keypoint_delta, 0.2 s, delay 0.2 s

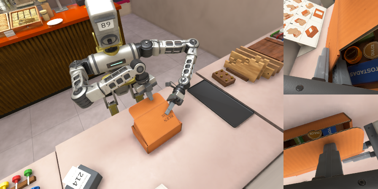R -23 626 570, 22 97 -8, 84 -14 53, 0. L 57 691 511, -58 29 -76, -32 78 54, 8. Base. Camera 829, -8 72 69, 99 12 0

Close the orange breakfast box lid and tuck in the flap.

R502547496498500502498500502 L502500499503493494499506503 B500500500
